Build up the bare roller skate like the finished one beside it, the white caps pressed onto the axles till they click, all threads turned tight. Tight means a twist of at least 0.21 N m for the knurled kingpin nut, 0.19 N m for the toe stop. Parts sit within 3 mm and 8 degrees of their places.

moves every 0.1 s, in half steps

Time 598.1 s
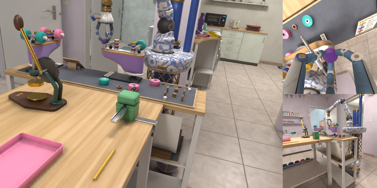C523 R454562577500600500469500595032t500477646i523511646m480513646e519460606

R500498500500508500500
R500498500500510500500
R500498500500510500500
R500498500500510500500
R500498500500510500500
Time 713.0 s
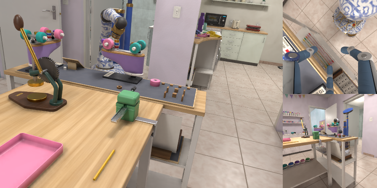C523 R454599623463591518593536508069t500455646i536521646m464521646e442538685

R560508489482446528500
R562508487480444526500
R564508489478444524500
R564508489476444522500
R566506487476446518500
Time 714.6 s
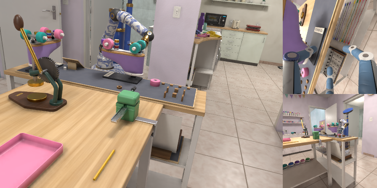C523 R493602613456561434534579551078t500453646i541523647m459524647e457535696

R498486500e498486504
R500478500e500474502
R500472500e500468500
R500464500e498464500
R500456500e498460502
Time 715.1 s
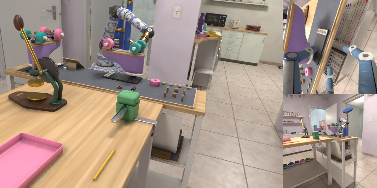C523 R493595613456561434534579551078t500453646i541523647m459524647e457529696

R500450500e498456504
R500452500e498456504
R500456500e498458502
R500458500e498460502
R500462500e498460500
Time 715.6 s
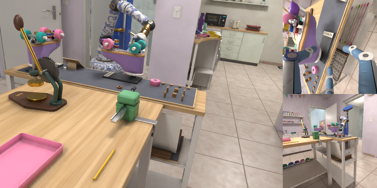C523 R493582613456562434534579551078t500453646i541523647m459524647e457517697

R500462500e498458500
R500460500e498458500
R498456500e498458502
R498458500e498458502
R500458500e498458502
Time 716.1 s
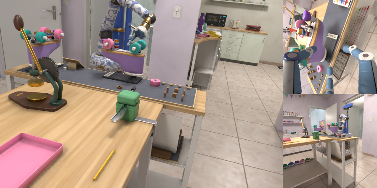C523 R493571613456561434534579551078t500453646i541523647m459524647e457505697

R500460500e500460500
R500460500e498460500
R500460500e498460500
R500462500e500460500
R500460500e500458502
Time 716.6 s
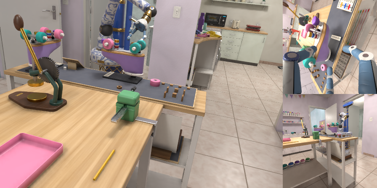C523 R493560613456561434534579551078t500453646i541523647m459524647e457494697

R500458500e498458502
R500458500e498458502
R500460500e498458500
R500458500e498458500
R500458500e498458502
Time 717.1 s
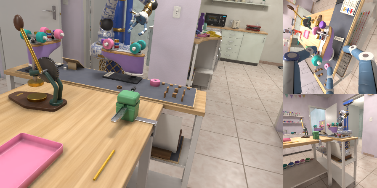C523 R493548613456562434534579551078t500453646i541523647m459524647e457483697

R500458500e498458502
R500460500e498458502
R500460500e498458502
R500460500e498458500
R500464500e500458500
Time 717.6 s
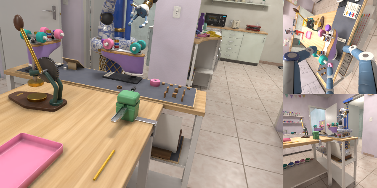C523 R493537613456562434534579551078t500453646i541523647m459524647e457471697

R498472500e500462498
R500482500e500474498
R500490500
hold
hold
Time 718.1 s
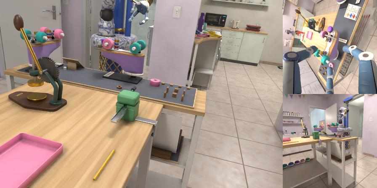C523 R493532613456561435534579551078t500453646i541523647m459524647e457466696

hold
hold
B504503500
B512509500
B520515500
B527521500
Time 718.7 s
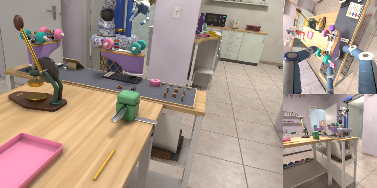C523 R495532607456561434534579551078t500453646i541523647m459524647e459466691

B533526501
B538529501
B541531500
B542532500
B542532500
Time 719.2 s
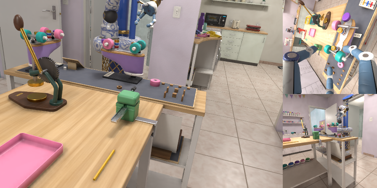C523 R505532582456561434534579551078t500453646i541523647m459524647e469466666

B540531501
B537528501
B532524500
B526520500
B518515500
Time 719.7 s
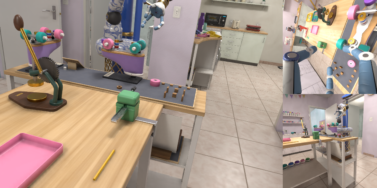C523 R514532560456562434534579551078t500453646i541523647m459524647e478466643

B510508500
hold
hold
hold
hold
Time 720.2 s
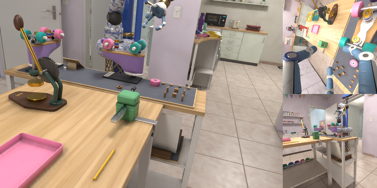C523 R515532557456561434534579551078t500453646i541523647m459524647e479466640

hold
hold
R510518504
R520542506
R530562509
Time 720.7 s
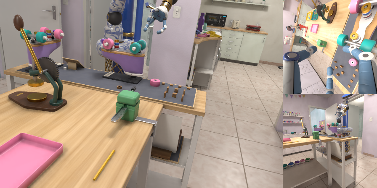C523 R518538558456561434534579551078t500453646i541523647m459524647e481467639

R536574513
R542588515500502500500
R546600515
R546604515
R544604515
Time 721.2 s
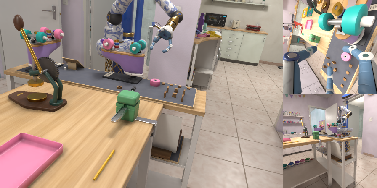C523 R530565562455561435534579551078t500453646i541523647m459524647e495479630

R540604513500498500500
R536604511
R526596504500498498500
R516586496
R506570488500498498500
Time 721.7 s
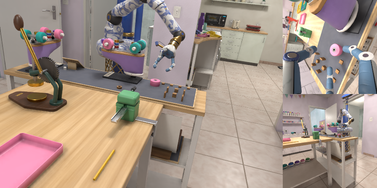C523 R537592563456561435534579551078t500453646i541523647m459524647e508497624

R498552484
R494532484
R492518486
R494508490
R496504496
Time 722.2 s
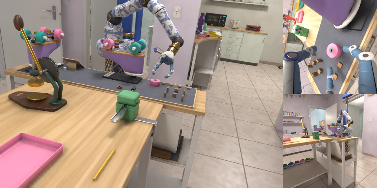C523 R536599559457562434534579551078t500453646i541523647m459524647e509503621

R498502498
hold
hold
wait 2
R490514484
R483530468e492524478
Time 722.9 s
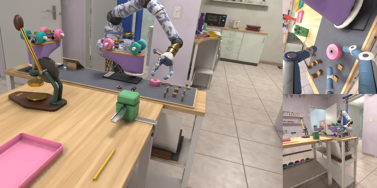C523 R535601556457562434534579551078t500453646i541523647m459524647e509504620

R479534464e492528476
R481532466e494526480
R484524474
R488516484
R494508492
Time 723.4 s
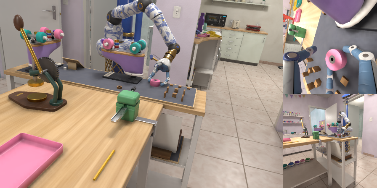C523 R531608549457562434534579552078t500453646i541523647m459524647e508510615

R496504496
hold
hold
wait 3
Rt500506500i495497500m505497500
Rt500511500i490495500m510495500
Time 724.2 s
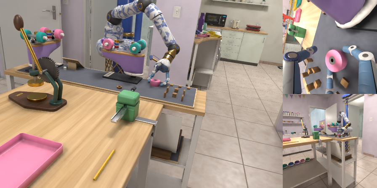C523 R530608549457562434534579552074t500455647i539522647m461523647e508510615

Rt500511500i490494500m510494500
Rt500512497i484491496m516491496
Rt500525490i466481484m534481484
Rt500537480i451473465m549473465
Rt500530484i453477467m548477467
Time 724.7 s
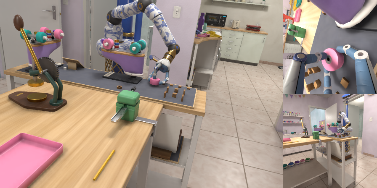C523 R530608549457562434534579552039t500486637i532508644m466508645e508511615

Rt500480508i498509502m502507502
Rt500472511i498511503m503509502
Rt500468511i498513503m503510502
R500490502498500500500t500488504m505507501
R500474504498502498500t500502500i495504500m508506500
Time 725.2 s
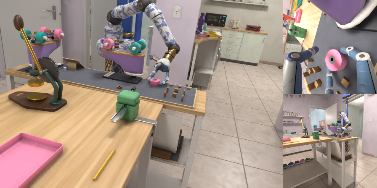C523 R530607549457561434534579551066t500458648i534521648m465519648e508510615

R498460520494510494500t500507499i494501500
R495450546488520486500i493499499m509501499
R493448572482530480500i492497498m510498498
R484454594476540474500i491496498m510496498
R472460602471548469500i490495498m511495498
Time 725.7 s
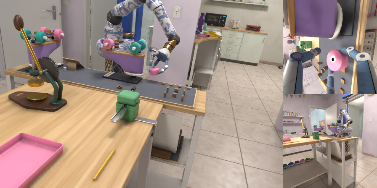C523 R527594567451560436560576526062t500464647i535522648m466523648e507497622

R462466597469550469500i489495497m511494497
R453470587469550469500i488495497m511494497
R445470577467550469500i487495497m512495497
R439470569464548471500i486496497m512495497e484462528
R437470565464548471500i486496497m513496497
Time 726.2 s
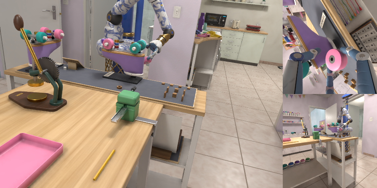C523 R512586589441556441579554471060t500464647i535519647m466518647e505485633

R437468559464548471500i485496496m514496496
R437464551462548473500i484495496m514496496
R435460543460548475500m515496496
R433456535460548475500i483496496
R431450529458548475500i482496496m516497496
